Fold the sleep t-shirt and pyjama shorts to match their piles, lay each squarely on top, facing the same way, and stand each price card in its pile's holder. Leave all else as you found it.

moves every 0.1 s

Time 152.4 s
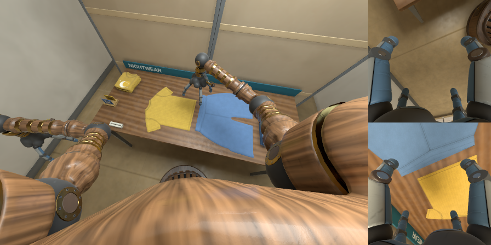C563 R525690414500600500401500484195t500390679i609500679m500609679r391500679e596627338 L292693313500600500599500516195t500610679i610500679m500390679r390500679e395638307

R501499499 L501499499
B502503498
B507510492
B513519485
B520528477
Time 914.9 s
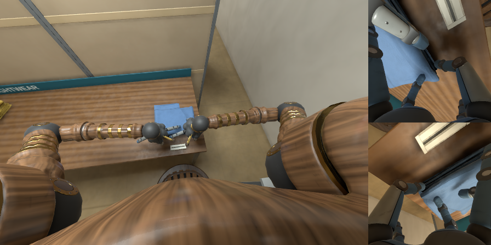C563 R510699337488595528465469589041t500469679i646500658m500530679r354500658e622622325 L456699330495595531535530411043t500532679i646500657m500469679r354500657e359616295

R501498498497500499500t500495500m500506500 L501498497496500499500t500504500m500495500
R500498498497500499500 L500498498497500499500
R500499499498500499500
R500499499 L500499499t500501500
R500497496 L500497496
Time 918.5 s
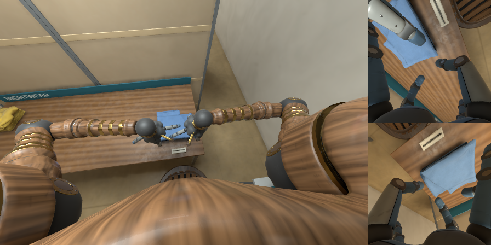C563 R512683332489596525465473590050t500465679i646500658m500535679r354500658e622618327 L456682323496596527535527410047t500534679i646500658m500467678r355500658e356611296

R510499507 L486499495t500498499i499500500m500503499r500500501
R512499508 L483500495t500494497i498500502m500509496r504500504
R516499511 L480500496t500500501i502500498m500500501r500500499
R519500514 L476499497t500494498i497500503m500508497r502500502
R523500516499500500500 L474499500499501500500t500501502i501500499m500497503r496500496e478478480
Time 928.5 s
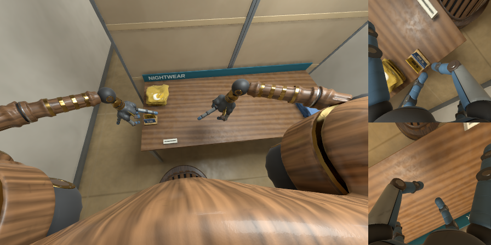C563 R556684363482598506460487591050t500465679i646500658m500535679r354500658e654586307 L418692357522598503514500401021t500520679i646500657m500480679r353500657e336579283

L510509524499502505500t500496498i498500501m500505497r502500501e519502537
L510512527499502506500t500498500i499500500m500502500r501500501
L511515528500502506500t500497499i499500501m500505498
L511517526500502506500t500492496i496500504m500511494r501500501
L508518524500501506500t500500501i501500500m500499500r498500498
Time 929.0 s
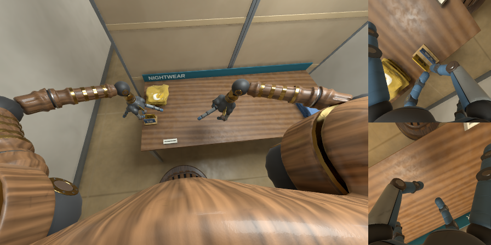C563 R556684363482598506460487591050t500465679i646500658m500535679r354500658e654585306 L423700371511599500510499401005t500513676i644500660m500488675r356500660e348583302

L507518521501501506500t500496498i497500502m500506497r501500501e526508530
L506519517501501506500t500505503i503500497m500494505r498500498
L504518514500500505500t500499500i501500499m500500501
L503517511500500504500t500495498i496500504m500506497r501500501
L502514508t500502501i501500499m500498502r496500497
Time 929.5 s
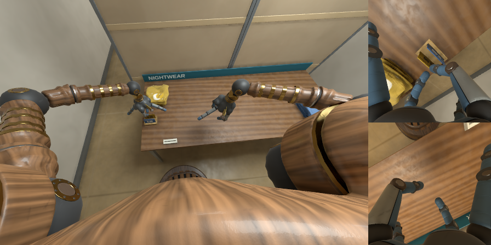C563 R555684363482598506460487591050t500465679i646500658m500535679r354500658e654585306 L425711380502600500509500400003t500512676i643500660m500489675r358500661e360588314

L501511505501500502500
L500509504500500502500i503500497r497500497
Li503500497m500497501r498500498
L500501500i503500497
Li503500497r497500497
Li503500497
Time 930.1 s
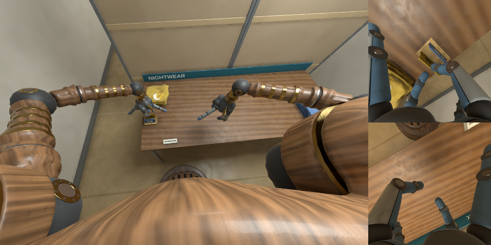C563 R556684363482598506460487591050t500465679i646500658m500535679r354500658e654585306 L426714382500600500509500400015t500517679i640500662m500483679r356500660e363591316

Li503500497
L499501499i503500497
L499504499i503500497r496500496
L499507499i503500497
L499508499e505504503
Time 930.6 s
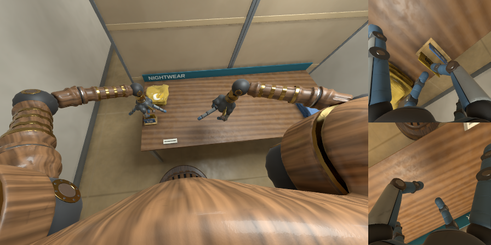C563 R556684363482598506460487591050t500465679i646500658m500535679r354500658e654585306 L426717382500600500509500400015t500517679i637500665m500483679r357500660e364592316

L499510499i505500496
L499512499
L499512499
L499510499i505500496
L499507499i504500496
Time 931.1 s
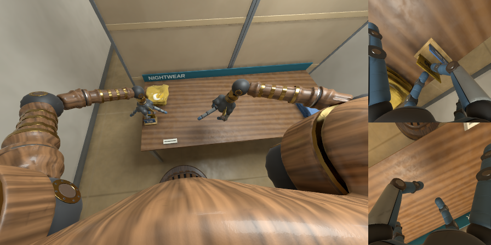C563 R556684363482598506460487591050t500465679i646500658m500535679r354500658e654585306 L425723382500600499509499400015t500517679i643500661m500483679r357500660e366596317

L500504498
L500502498i504500496
L499500499i503500497
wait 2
Lt500497500i505500496m500503500r497500498
Lt500495500m500505500
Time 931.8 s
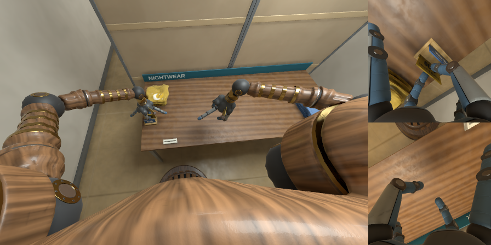C563 R556684363482598506460487591050t500465679i646500658m500535679r354500658e654585306 L425724382500600500509500400014t500517679i642500662m500483679r356500660e366597317

Lt500495500m500505500
Lt500495500m500505500
Lt500495500m500506500
Lt500495500m500506500
Lt500498499m500503498
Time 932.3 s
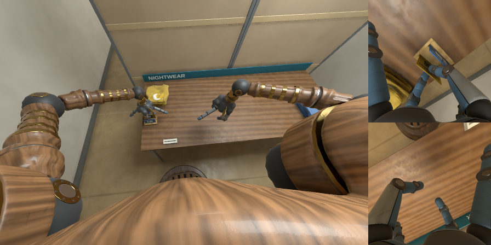C563 R556684363482598506460487591050t500465679i646500658m500535679r354500658e654585306 L425724382500600500509500400000t500510680i646500658m500490680r354500657e366597317

Lt500496497i498500502m500507495r503500502
Lt500493495i494500505m500511492r508500506
Lt500492495i493500506m500512493r508500506
Li492500506r508500506
Li492500506r508500506
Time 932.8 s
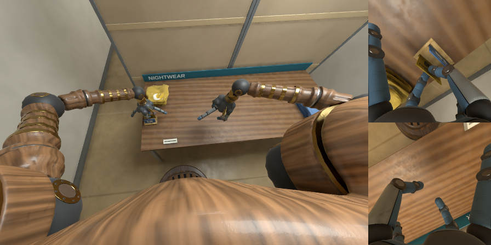C563 R556684363482598506460487591050t500465679i646500658m500535679r354500658e654585306 L425724382500600500509500400000t500509678i639500663m500491679r362500664e366597316

Li492500506r508500505
Li492500505r508500505
Li492500505r508500505
Li492500505r507500504
L500498499i492500505r507500504
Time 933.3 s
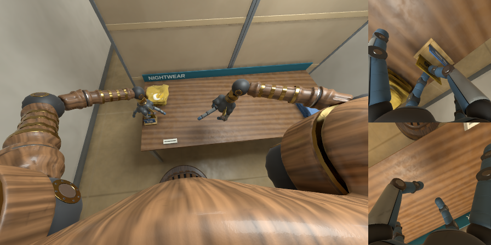C563 R556684363482598506460487591050t500465679i646500658m500535679r354500658e654585306 L425724382500600500509500400000t500509678i627500671m500491679r374500671e366597317

L500495499i492500504r506500504
L499493499r505500503
L499492498i496500502r506500503
L500491498i496500502r506500503e500493503
L499489499
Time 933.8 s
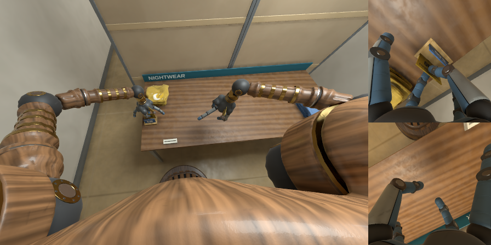C563 R556684363482598506460487591050t500465679i646500658m500535679r354500658e654585306 L426720382500600500509500400000t500509678i618500676m500491679r383500676e365594317

L499488500
L500488499
L500488499
L499489499
L499493499
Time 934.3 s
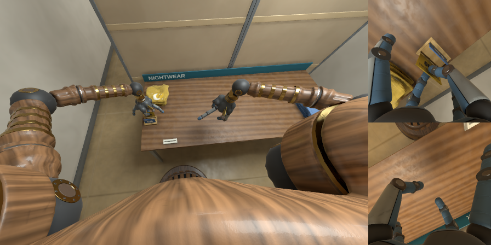C563 R556684363482598506460487591050t500465679i646500658m500535679r354500658e654585306 L425714382500600500509500400000t500509678i616500677m500491679r385500677e363591316

hold
hold
L505498500
L511496501
L514495502
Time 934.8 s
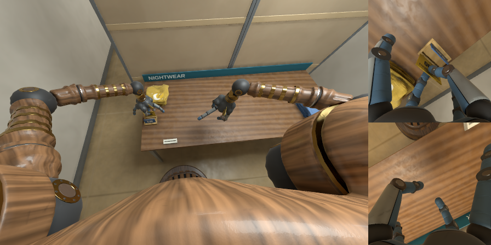C563 R556684363482598506460487591050t500465679i646500658m500535679r354500658e654585306 L428713383500600500510500400000t500509678i616500677m500491679r385500677e364590317

L516494502e511498510
L518494500e512497511
L520494499
L523495497
L526495495
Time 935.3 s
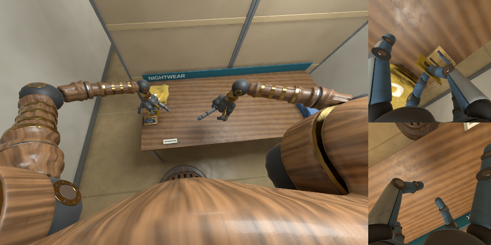C563 R555685363482598506460487591050t500465679i646500658m500535679r354500658e654586306 L439710383500600500509500400000t500509678i616500677m500491679r385500677e370590322

L531496490e515502511
L534497485e516501512
L534498478
L531498471
L525499464
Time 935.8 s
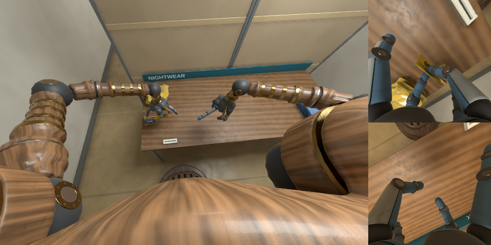C563 R555684363482598506460487591050t500465679i646500658m500535679r354500658e653585306 L456709374500600500509500400000t500509678i616500677m500491679r385500677e376591326

L519500460e502504500
L515501458e501503499
L514501458e500505498
L512502459
L510503461
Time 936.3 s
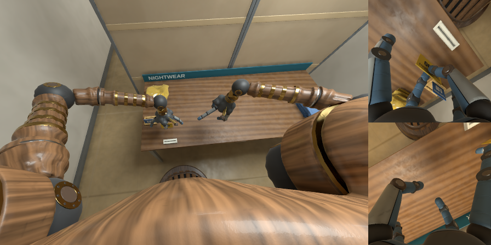C563 R555684363482598506460487591050t500465679i646500658m500535679r354500658e653585306 L466710352500600500509500400000t500509678i616500677m500491679r385500677e375594325

L510502466
L508503469e503507499
L506504473
L505504477
L503504480
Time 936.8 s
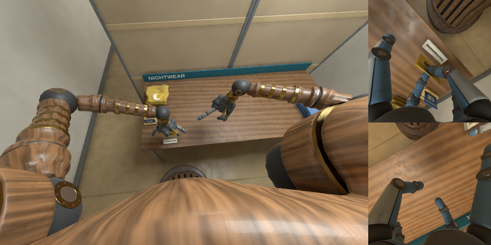C563 R555685363482598506460487591050t500465679i646500658m500535679r354500658e653586306 L470712336500600500509500400000t500509678i616500677m500491679r385500677e376599323

L501504483
L501503485
L501503488
L500502493e503500502
hold
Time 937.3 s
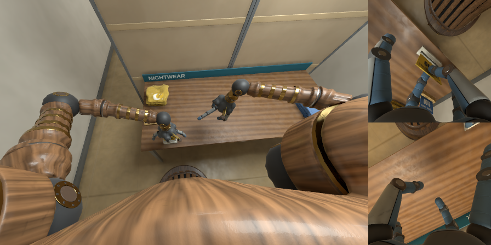C563 R555685363482598506460487591050t500465679i646500658m500535679r354500658e653586306 L471714329500600500509500400000t500509678i616500677m500491679r385500677e376602322

hold
hold
L499501498
L499502497
L499505497
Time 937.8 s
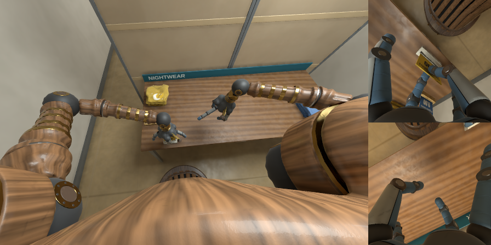C563 R555684363482598506460487591050t500465679i646500658m500535679r354500658e653585306 L471715329500600500509500400000t500509678i616500677m500491679r385500677e376602322

L499507497
L499507498
L498507499
L499506499
L499504498
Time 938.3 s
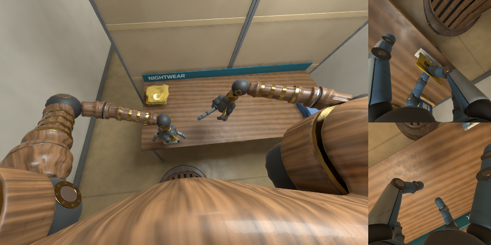C563 R555684363482598506460487591050t500465679i646500658m500535679r354500658e653585306 L471719329500600500509500400000t500509678i616500677m500491679r385500677e376604321

hold
hold
L500499499
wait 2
L499500500
L499500501
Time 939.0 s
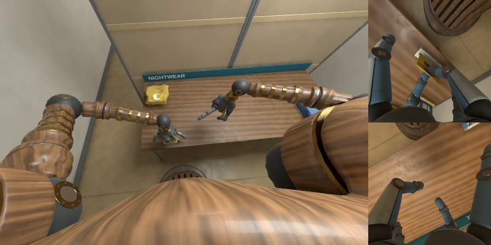C563 R555684363482598506460487591050t500465679i646500658m500535679r354500658e653585306 L471719329500600500509500400000t500509678i616500677m500491679r385500677e377605321

L500501500
L500503499
L499504499
L499504499
L499504499
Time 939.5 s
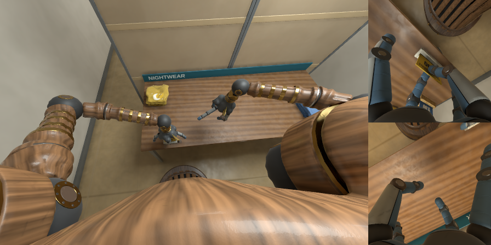C563 R555684363482598506460487591050t500465679i646500658m500535679r354500658e653585306 L471721329500600500509500400000t500509678i616500677m500491679r385500677e377606321

L499504499
L499503499
L499503499
L499503499
L499502499
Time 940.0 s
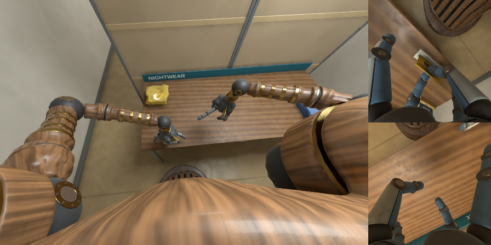C563 R555684363482598506460487591050t500465679i646500658m500535679r354500658e653585306 L471723329500600500509500400000t500509678i616500677m500491679r385500677e377607321

hold
hold
L500501499
hold
L499501499
L499501499
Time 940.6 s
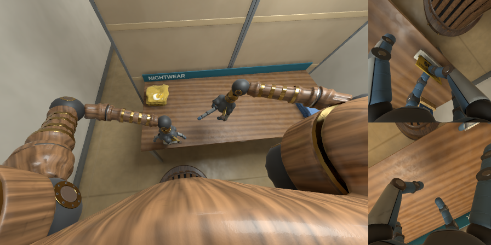C563 R555684363482598506460487591050t500465679i646500658m500535679r354500658e653585306 L471724329500600500509500400000t500509678i616500677m500491679r385500677e378608320

Le503498503
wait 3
Lt500496498m500506497
Lt500499500m500501500
Lt500501500m500499500
Lt500502500m500498500
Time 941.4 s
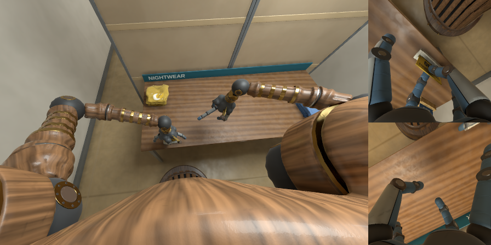C563 R555685363482598506460487591050t500465679i646500658m500535679r354500658e653586306 L471724329500600500509500400000t500509679i616500677m500490679r385500677e378607321

Lt500502499
hold
hold
Li511500494m500499500r488500494
Lt500504501i517500490m500496500r481500489
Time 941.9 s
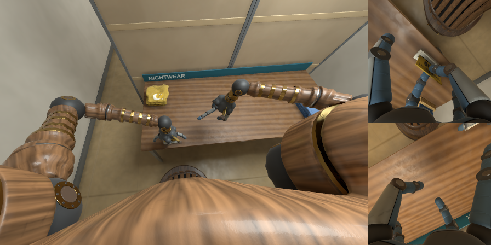C563 R555684363482598506460487591050t500465679i646500658m500535679r354500658e653585306 L471724329500600500509500400004t500511678i621500675m500488679r379500675e378607321

Li521500487r477500486
Li516500489r482500488
Li512500491r488500491
Lt500503500i509500493m500497500r493500494
Lr495500496
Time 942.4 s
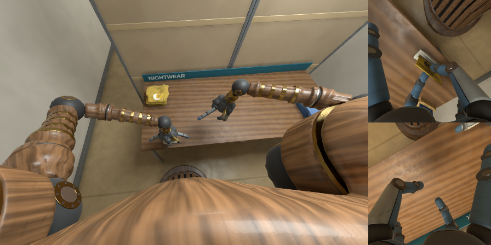C563 R555685363482598506460487591050t500465679i646500658m500535679r354500658e653586306 L471724329500600500509500400013t500517679i644500659m500484679r357500659e378607321

Lt500502500
Li501500499
hold
hold
L499498499
L499494499
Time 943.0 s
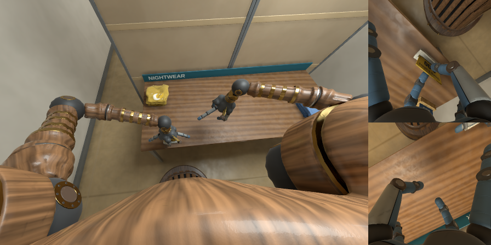C563 R555685363482598506460487591050t500465679i646500658m500535679r354500658e653585306 L471724329500600500509500400016t500518679i646500658m500482679r354500658e378607321

L499490499
L499487499
L499485499
L499483498
L500486498
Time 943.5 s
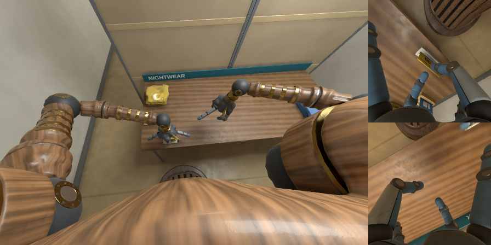C563 R555685363482598506460487591050t500465679i646500658m500535679r354500658e653586306 L471716329500600500509500400016t500518679i646500658m500482679r354500658e376604321

hold
hold
hold
L496495502e499493503
L492491505
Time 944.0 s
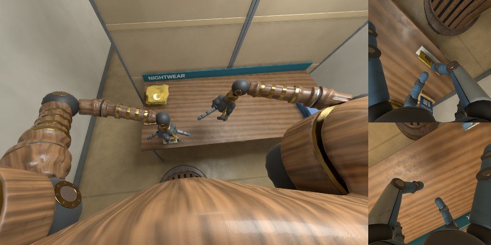C563 R555684363482598506460487591050t500465679i646500658m500535679r354500658e653585306 L470714330500600500509500400016t500518679i646500658m500482679r354500658e375602322

L489488507
L488488508
L484492512
L480496515
L475498519e489486496
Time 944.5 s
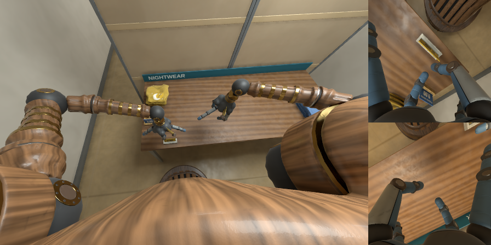C563 R555684363482598506460487591050t500465679i646500658m500535679r354500658e653585306 L462709337500600500509500400016t500518679i646500658m500482679r354500658e369595320

L471499523e487484495
L467500527e486485493
L463500529
L463499529
L464499530
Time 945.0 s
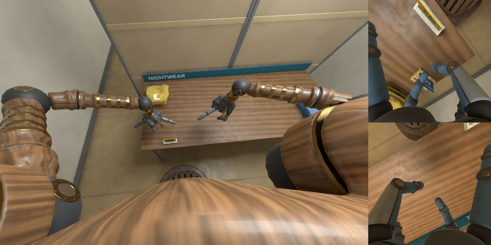C563 R555685363482598506460487591050t500465679i646500658m500535679r354500658e654586306 L443710353500600499509499400016t500518679i646500658m500482679r354500658e361588316

L468499529e493489497
L472500527
L477502523501500501500
L482504519
L486508515
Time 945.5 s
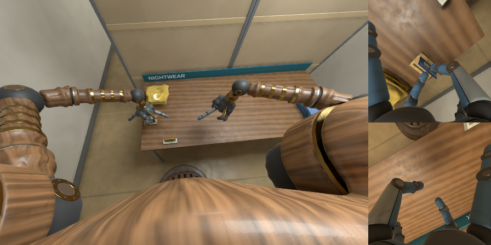C563 R555684363482598506460487591050t500465679i646500658m500535679r354500658e654585306 L430711367500600500509500400016t500518679i646500658m500482679r354500658e359585314

L488511512e505506503
L491510510e505506503
L493508508e504506502
Le503504502
L499501500
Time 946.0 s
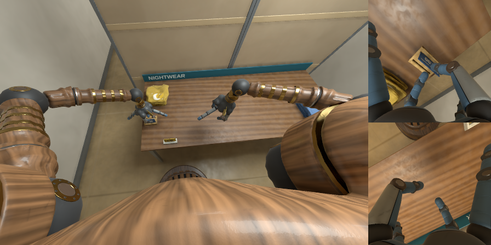C563 R556684363482598506460487591050t500465679i646500658m500535679r354500658e654585306 L426716371500600500509500400016t500518679i646500658m500482679r354500658e360587315

hold
hold
L500501498
L500503499
L499505499
L499507499
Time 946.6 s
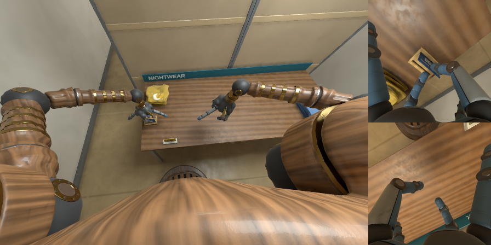C563 R556684363482598506460487591050t500465679i646500658m500535679r354500658e654585306 L426718371500600500509500400016t500518679i646500658m500482679r354500658e361588315

L499509499
L499510499
L499509499
L500508499
L500506499e505504503
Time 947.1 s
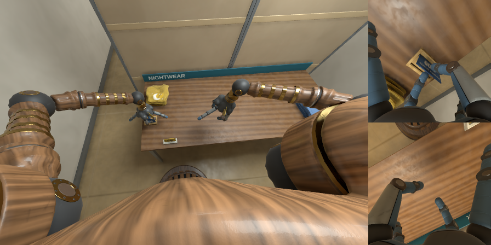C563 R556684363482598506460487591050t500465679i646500658m500535679r354500658e654585306 L427723371500600500509500400016t500518679i646500658m500482679r354500658e362592315

L499504499e504501503
hold
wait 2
Lt500495500m500505500
hold
Lt500495500m500505500
